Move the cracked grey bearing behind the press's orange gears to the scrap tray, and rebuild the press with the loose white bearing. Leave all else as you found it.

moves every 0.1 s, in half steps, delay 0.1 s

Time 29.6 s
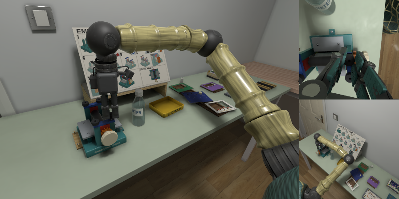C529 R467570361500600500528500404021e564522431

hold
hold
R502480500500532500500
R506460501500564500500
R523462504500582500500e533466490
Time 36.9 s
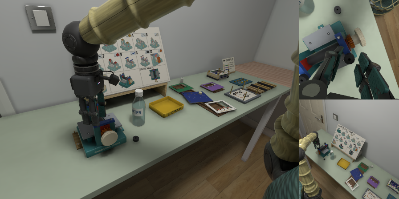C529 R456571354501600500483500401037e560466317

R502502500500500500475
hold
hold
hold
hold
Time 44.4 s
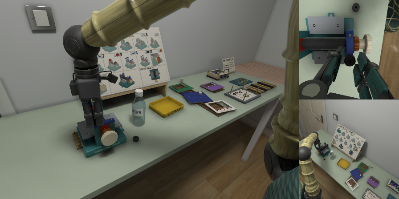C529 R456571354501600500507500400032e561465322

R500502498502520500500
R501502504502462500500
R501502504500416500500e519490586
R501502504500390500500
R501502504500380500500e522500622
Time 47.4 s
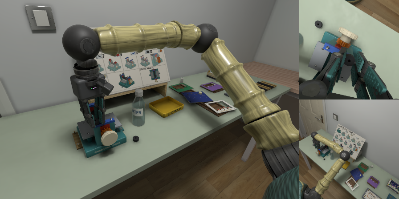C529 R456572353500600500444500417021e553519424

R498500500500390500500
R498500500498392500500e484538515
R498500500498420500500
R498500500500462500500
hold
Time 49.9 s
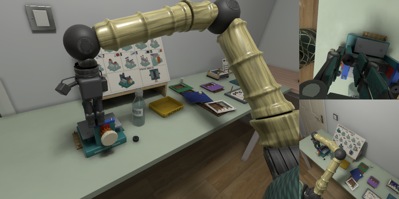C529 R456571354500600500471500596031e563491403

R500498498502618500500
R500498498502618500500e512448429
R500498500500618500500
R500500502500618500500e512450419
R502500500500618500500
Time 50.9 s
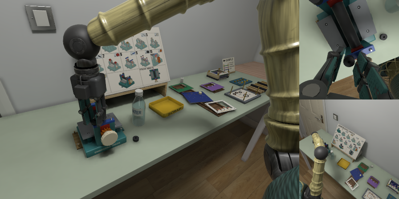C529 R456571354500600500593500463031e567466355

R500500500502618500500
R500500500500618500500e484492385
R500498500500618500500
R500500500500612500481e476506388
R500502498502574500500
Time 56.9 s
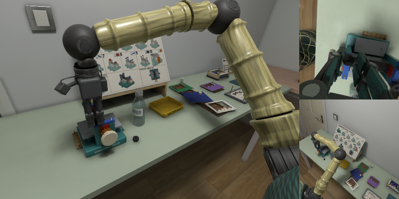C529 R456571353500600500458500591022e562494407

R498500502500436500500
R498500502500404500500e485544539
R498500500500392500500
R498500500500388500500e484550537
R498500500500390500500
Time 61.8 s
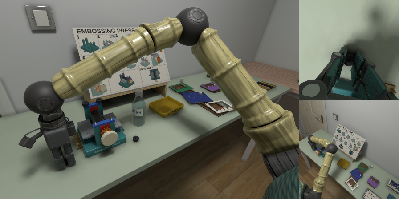C529 R432603338500600500446500584021e531504393

hold
hold
hold
R500494498500504500500
R500472498500520500500
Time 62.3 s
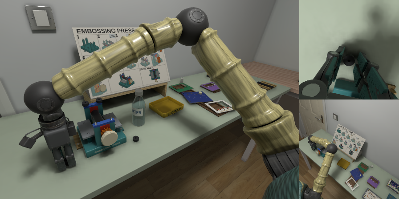C529 R432603339500600500447500585032e531503392

R500444498500544500500
R502422498500576500500e527446459
R500410500500602500500e535436443
R500406502500614500500e538432430
R503408504500614498500e538436426
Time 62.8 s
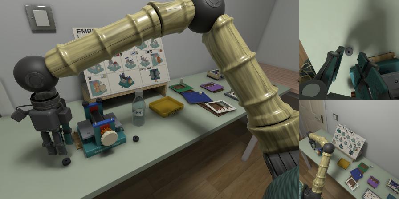C529 R432583339500600500519500598032e540489380

R504416511500616498500e538440426
R508432525502616500504e536446431
R513448540502616500500e537454436
R517458552500616500500e536460441
R520474566500614500500e531466448
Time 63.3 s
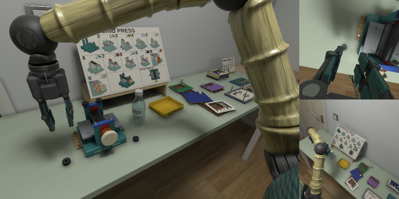C529 R435565347500600500596500527036e550475362

R524486577502614500500e528472450
R528494587502616500500e522478451
R530498588500614500500
R530500590500614500500
R530502590502614498500e497492450
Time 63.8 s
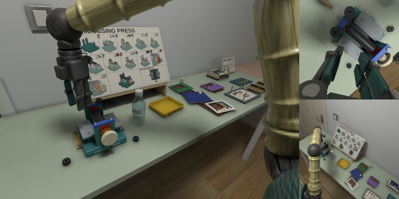C529 R443563371500600499569500427036e555469349

R530500586502610498500e490496455
R527502583502602500500e481502453
R521512561502586500500e465510431
R512520534502564500500e460514436
R502514512502534500500
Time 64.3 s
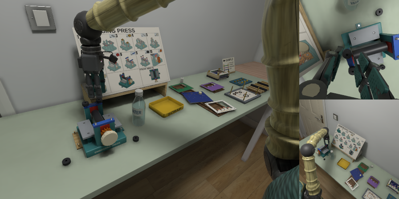C529 R449565389500600499488499401036e550470335

R501504504502510500500
hold
hold
hold
hold
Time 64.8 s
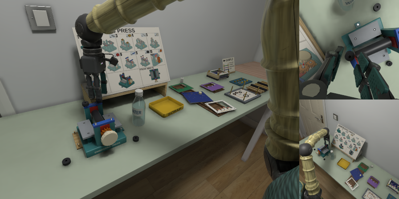C529 R449566390500600500484500401036e549470333

R500522498
R497540496
R495534497
R500512498500500500476
R502500498500500500500
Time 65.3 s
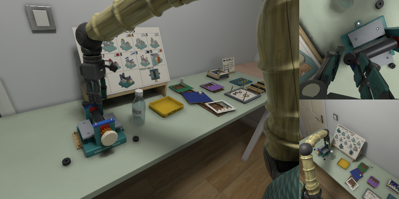C529 R448572389500600500484500401036e546472333

hold
hold
R498500498500492500500
R498500498500450500500
R498500498500406500500e534490579
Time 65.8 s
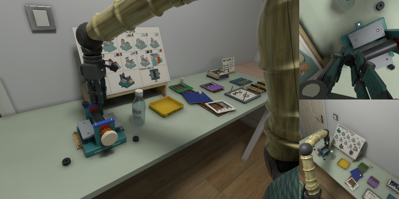C529 R449572389501600500499500400021e548471336

R498500498498384500500
R498500498498380500500
R498500498498380500500e539506607
R498500498496380501500
R498500498496380501500
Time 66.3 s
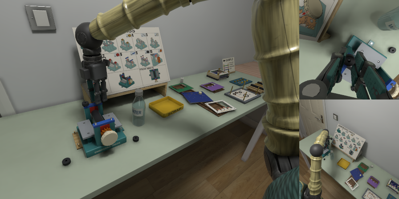C529 R449572389501600501589500454021e558471362

R498500498498380500500e527526607
R498500498498378500500
R498500498496380499500
R498500498498380498500e517544596
R498500498498380500500
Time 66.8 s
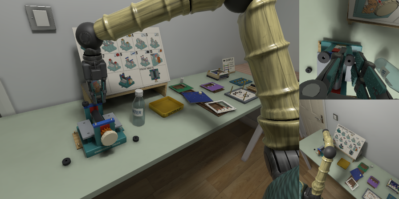C529 R449572389501600501580499560021e564480388

R498500498498380500500
R498498498498380500500e508552580
R498498498498382500500
R498498498498386500500
R498498498498386500500e501554561
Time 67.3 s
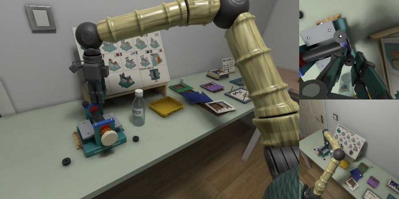C529 R449572389500600501482499598021e565492406

R498498498498386500500
R500498498496386501500
R498498498498386500500e496550547
R500498498498386498500
R500498498498388498500
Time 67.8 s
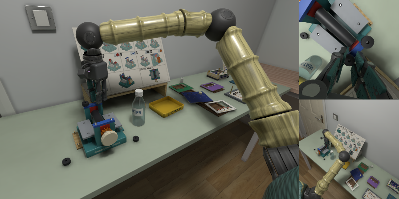C529 R449572389500600501405500532021e565505419

R500498498498390500500e494542534
R500498498498392500500
R500498498498392500500e491540528
R500498498498392500500
R500498498498392500500
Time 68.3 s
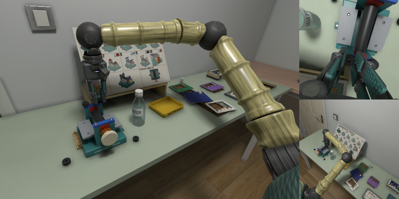C529 R449572389500600500424500435021e563515426

R500498498500392500500e491536520
R500498498500392500500
R500498498500394500500
R500498498498396500500e491530516
R500500498498422500500
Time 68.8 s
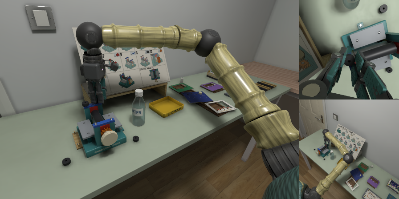C529 R449572389500600500514500401021e561523431

R500500498500466500500
hold
hold
R500498498500502500511
R500496498500512500500
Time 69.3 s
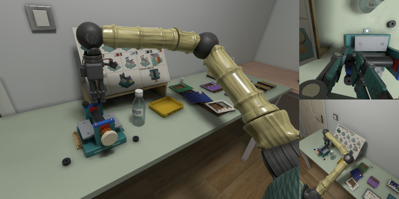C529 R449572389500600500528500404021e561524431

R500496498500550500500
R500498500500588500500e505482491
R500500500500604500500
R498500500500606500500
R500500498500606500500e507470482
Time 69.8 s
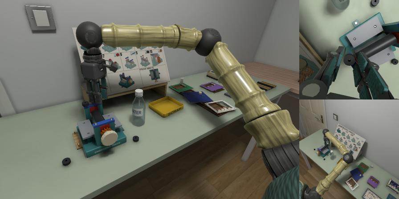C529 R448572389500600500455500411032e562518428

R500498498500608500500
R502500500500608500500e507468481
R500498500500606500500
R500498498500606500500e506466477
R500498498502608500500
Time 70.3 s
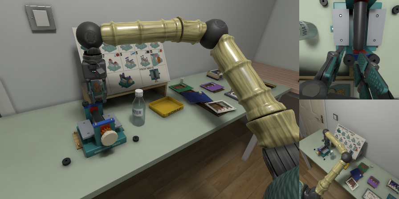C529 R449572389500600499400500491032e564509423

R500498498502608500500e505462471
R500498498500610500500
R500500500500612500500
R500498500500612500500e505458460
R500498498500612500500
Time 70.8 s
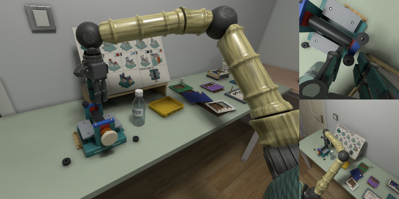C529 R448572389500600500443500582032e565498413

R500500500500612500500e501456451
R500498498502612500500
R502498498502614500500e498454441
R502498498500616500500
R500500500500618500500e494454430
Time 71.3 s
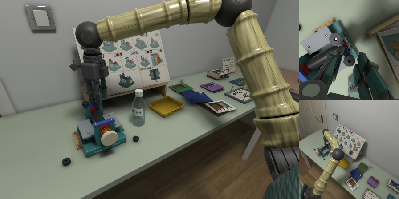C529 R449572389500600500545500589032e565485398

R500498498500618500500
R500498498500618500500e488458419
R500498500502618500500e483464418
R500500500502618500500
R500500498500620500500
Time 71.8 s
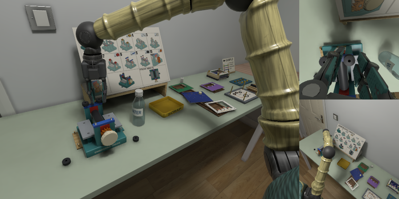C529 R449572389500600500600500498032e561474375

R500498498500618500500e473476405
R500500500500618500500
R500502500500618500500e467488406
R500498498502618500500
R500498498502616500500e461500403
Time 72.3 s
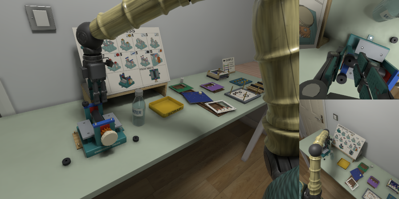C529 R449572389500600500541500409032e553470348

R500500498500616500480
R500502500500580500500
R500502500500526500500e482508465
R500502498500468500500
R500502498500420500500
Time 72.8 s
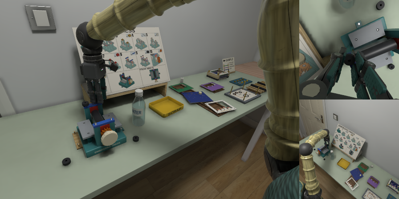C529 R449572389500600500495500400021e547471335

R500502500500392500500e538492591
R500502500500382500500
R500500500498378500500e540504609
R500500500498378500500
R498500500498380500500e534518610
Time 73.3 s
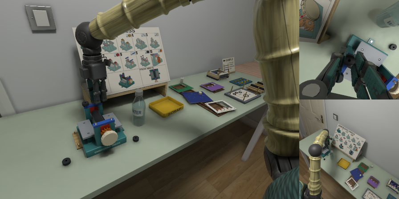C529 R449572389500600501586500448021e557471359

R498500500498380498500
R498500500498380498500
R498500500498380500500e522536604
R498500500498380500500
R498500500498380500500
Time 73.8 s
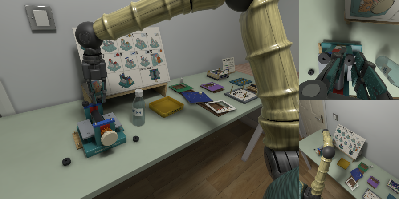C529 R449572389501600501584499555021e563478385

R498500500498380500500e512550589
R496500501498380500500
R498500500498382500500e506552578
R498500500498384500500
R498500500498384500500
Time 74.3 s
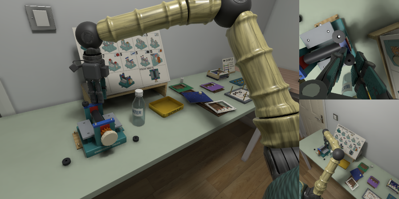C529 R449572389501600501488499599021e565491405

R498500498498386500500e500552559
R498500498496386501500
R498500498496386501500
R498500498498386500500e496550543
R498500498498388500500
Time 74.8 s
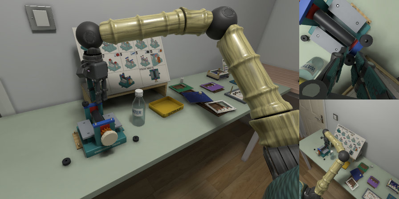C529 R449572389500600501407500538021e565503418

R498500498498392500500
R498500498498392500500e494542534
R500500498498390500500
R500500498498390500500
R500500498500390500500e492540524
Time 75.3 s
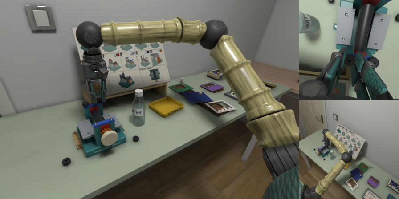C529 R449572389500600500420500440021e563513425

R500500498500392500500
R500500498498392500500
R500500498498392500500e491534520
R500500500500396500500
R500500500500412500500
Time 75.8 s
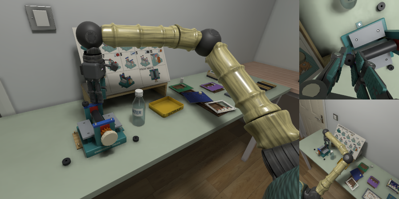C529 R449572389500600500508500400021e561522430

R500500500500452500500
hold
hold
R500498500500502498510
R500498500500512500500e498504502
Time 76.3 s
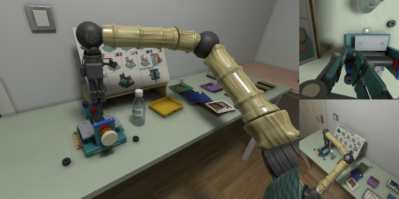C529 R449572389500600500528500404021e561523431

R500498500500550500500
R502498500500586500500
R500498498500604500500e507472484
R499498496500608500500
R500500498500608500500e507470482
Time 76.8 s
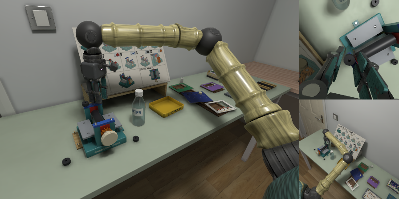C529 R449572389501600500455500411031e562518428

R500498500500608500500
R500498498500606500500e507468481
R500498498500608500500
R500498500502608500500e508466476
R502498498502606500500
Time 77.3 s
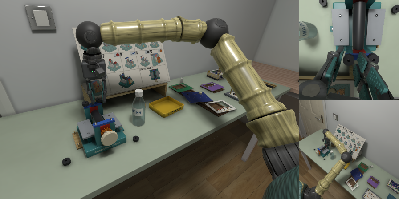C529 R449571389500600500400500492031e564509422

R500500498500608500500
R500498498500610500500e506460466
R500498500500610500500
R500500500500612500500e503458461
R500498498502614500500
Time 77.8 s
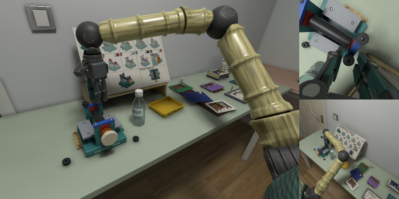C529 R449572389500600499442501582031e565498413

R500498498502612500500e501454449
R500498498500612500500
R500500500500614500500e498456443
R500500500500616500500
R500498498500618500500e493454428
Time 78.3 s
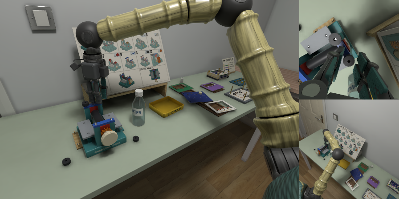C529 R448572389500600499545501589031e565485397

R500498498502618500500
R500498500502618500500e485458417
R500498498500618500500
R502500500500618500500e480468412
R500500498500618500500
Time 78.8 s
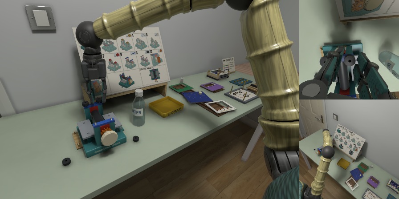C529 R449572389500600500600500498031e561474374

R500498498500618500500e473476405
R500498498502618498500
R500500500502618500500e466490402
R498502498502618500500
R502500500500616500500
